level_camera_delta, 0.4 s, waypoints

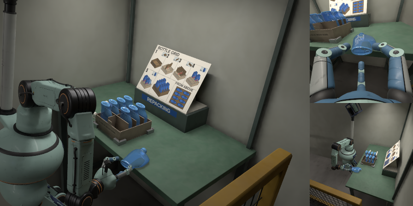R -61 775 972, 52 4 85, 68 59 -44, 61, tips 0 -38 146, 33 19 147, -34 19 146. Base. Camera 805, 4 43 90, 99 -10 0

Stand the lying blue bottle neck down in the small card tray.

R503506501504500501501i500500500m500500500
